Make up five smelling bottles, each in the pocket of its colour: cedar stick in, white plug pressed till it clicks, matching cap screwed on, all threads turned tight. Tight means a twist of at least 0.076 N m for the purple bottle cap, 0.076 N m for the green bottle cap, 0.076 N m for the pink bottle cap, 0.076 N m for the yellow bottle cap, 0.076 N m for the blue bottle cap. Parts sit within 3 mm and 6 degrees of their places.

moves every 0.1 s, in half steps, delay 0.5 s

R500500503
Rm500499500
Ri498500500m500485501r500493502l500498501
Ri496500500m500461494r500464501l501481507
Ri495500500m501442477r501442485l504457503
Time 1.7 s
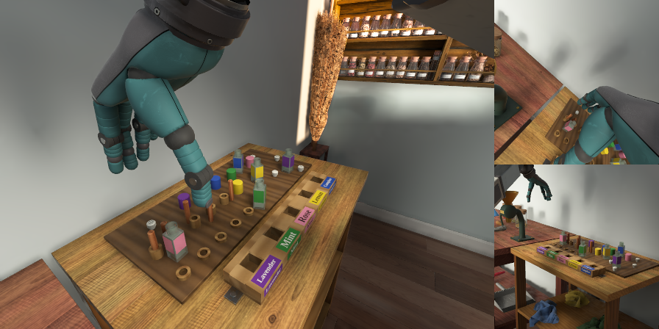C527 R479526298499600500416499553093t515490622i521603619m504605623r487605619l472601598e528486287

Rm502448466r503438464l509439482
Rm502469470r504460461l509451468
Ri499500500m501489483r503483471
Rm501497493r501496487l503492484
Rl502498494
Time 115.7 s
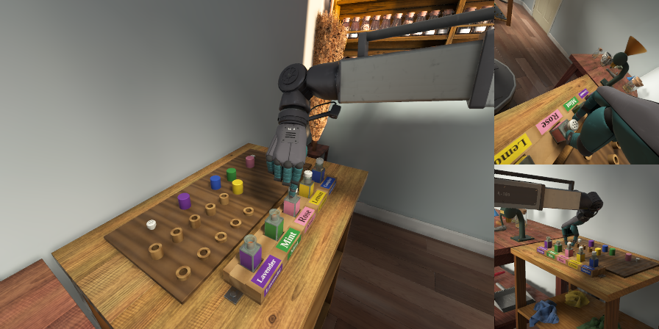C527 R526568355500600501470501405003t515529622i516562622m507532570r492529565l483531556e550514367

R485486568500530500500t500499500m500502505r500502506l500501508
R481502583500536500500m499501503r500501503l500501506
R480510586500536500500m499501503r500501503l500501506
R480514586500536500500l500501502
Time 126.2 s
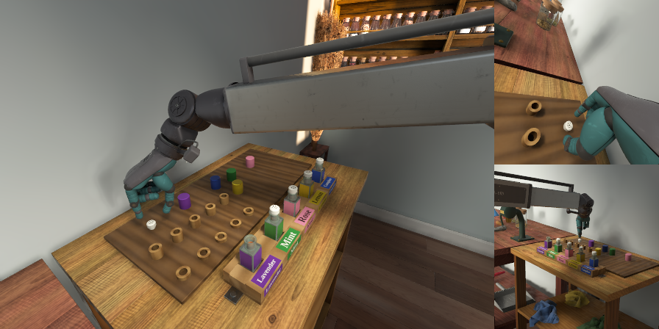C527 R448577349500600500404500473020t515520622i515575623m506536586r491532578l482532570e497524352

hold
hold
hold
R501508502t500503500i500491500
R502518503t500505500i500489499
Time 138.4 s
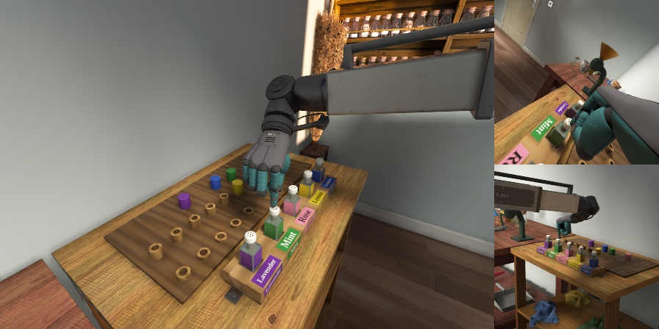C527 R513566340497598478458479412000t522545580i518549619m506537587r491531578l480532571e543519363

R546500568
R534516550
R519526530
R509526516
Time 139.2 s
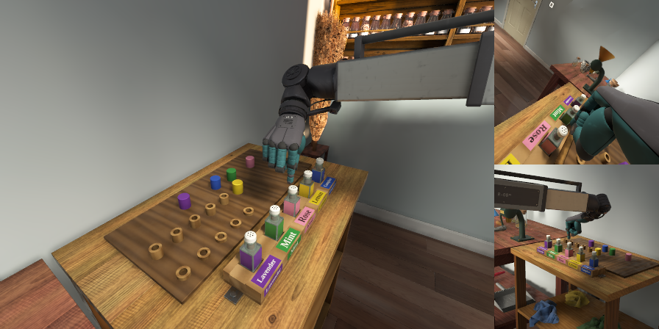C527 R525563356497598479457480412000t522545580i518550619m506537587r491531578l480532571e553517377

R498530501
hold
R498530501
hold
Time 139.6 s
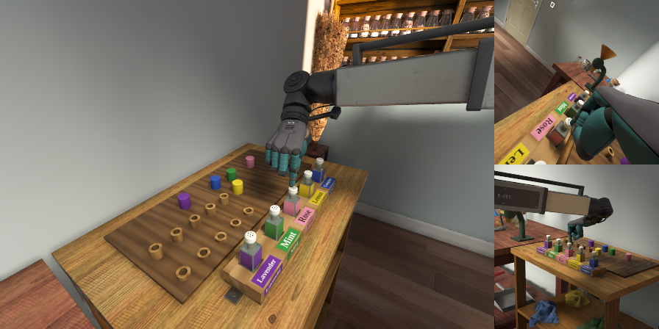C527 R525566357497598479457480412000t522545580i518550619m506537587r491531578l480532571e553519378

hold
R498508501
R502486506
R519474526
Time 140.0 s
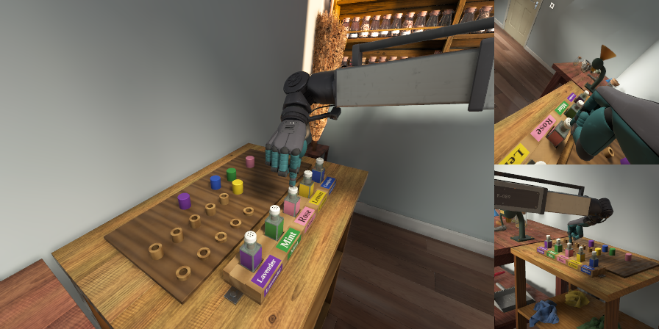C527 R525566357497598478457479412000t522545580i518549619m506537587r491531578l480532571e553519378

R540472548
R550486563500502500500
R547500565
R536516550
R522526531
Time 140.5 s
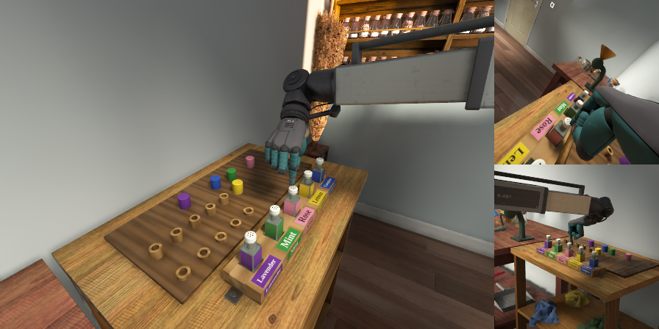C527 R527563360497598479457480412000t522545580i518550619m506537587r491531578l480532571e555516380

R508524514
R501520504
R498516501
R498520501
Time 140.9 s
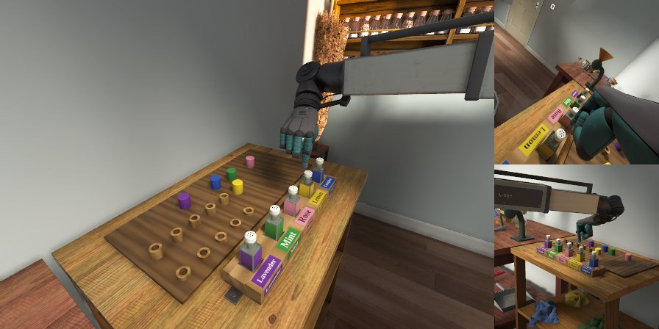C527 R536562371497598479456480412000t522545580i518550619m506537587r491531578l480532571e562515388

R498524501
R498526501
R498528501
hold
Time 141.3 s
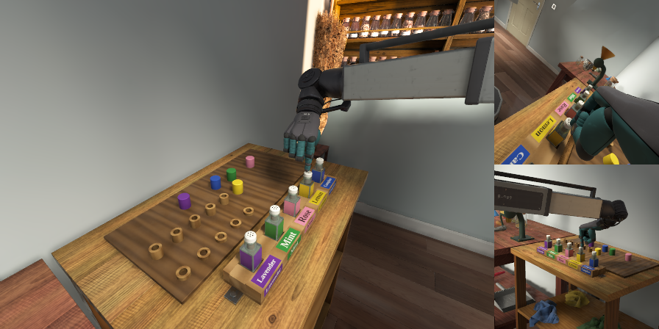C527 R538566374497598479457480412000t522545580i518550619m506537587r491531578l480532571e564519392

hold
R498504501
R502484506
R520474528503502500500
R540474552
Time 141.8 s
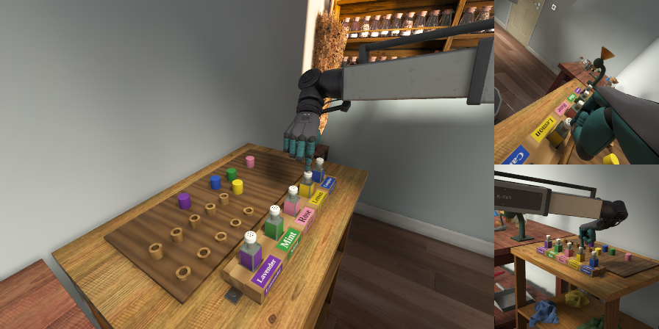C527 R538566374497598478457479412000t522545580i518549619m506537587r491531578l480532571e564520393

R550488565500502500500
R548502566
R535516551
R519524530
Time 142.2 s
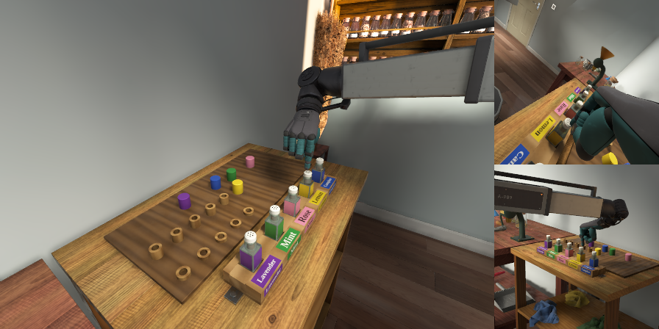C527 R540563377497598480456480412000t522545580i518550619m506537587r491531578l480532571e566516394

R508524514
R501520504
R500516500
R499520498
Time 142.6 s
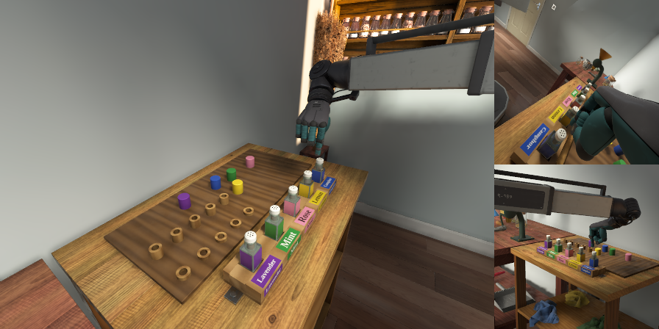C527 R549562389496598480455480413000t522545580i518550619m506537587r491531578l480532571e573515403

R499524498
R500528500
hold
hold
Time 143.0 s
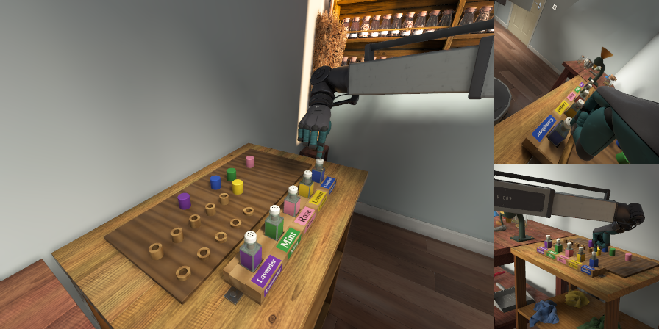C527 R550566391497598479455480413000t522545580i518550619m506537587r491531578l480532571e575519407

R500502500
R500476500
R499454498
R499448498
